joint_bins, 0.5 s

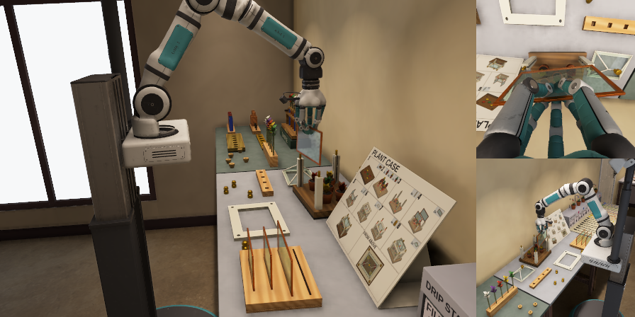R joints -2 25 100 -1 55 -32, 598 22 1111, 0 -1 -100, 82 58 -1, 1, tips 0 -13 144, 10 -8 144, 7 6 148, -1 4 148, -8 -2 148. Torso joints 790. Base. Camera 159 -1187 1430, 14 94 -31, 99 -16 -5

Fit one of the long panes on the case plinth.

126 129 128 129 124 130 81 128 128 128 128 128 128 128 128 128 128 128 128 128 128 128 128 128 128 128
